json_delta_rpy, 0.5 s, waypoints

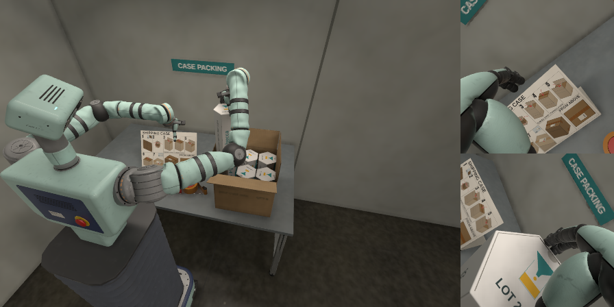R 522 -350 674, 1 2 -100, 82 57 2, 81, tips 12 -19 99, 18 97 100, 4 93 104. L 473 -101 526, 2 -2 -100, -96 -29 -2, 81, tips 13 32 89, 18 -110 90, 4 -111 90. Base. Camera -344 -592 1157, 74 19 -64, 25 -97 0

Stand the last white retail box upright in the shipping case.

{"right": {"position": {"x": -1.3, "y": 12.4, "z": -103.0}, "rotation": {"roll": -1.2, "pitch": 0.6, "yaw": -1.9}, "thumb": {"thumb_x": 0.0, "thumb_y": 27.1, "thumb_z": 6.8}, "index": {"index_x": -0.7, "index_y": -16.5, "index_z": 5.1}, "middle": {"middle_x": 0.2, "middle_y": -13.9, "middle_z": 1.5}}, "left": {"position": {"x": -0.4, "y": 1.0, "z": -0.7}, "rotation": {"roll": 0.1, "pitch": 0.1, "yaw": 0.0}, "middle": {"middle_x": -0.5, "middle_y": -0.6, "middle_z": -0.1}}, "base": {"forward": -0.6, "left": -0.5, "turn_left": -0.1}}
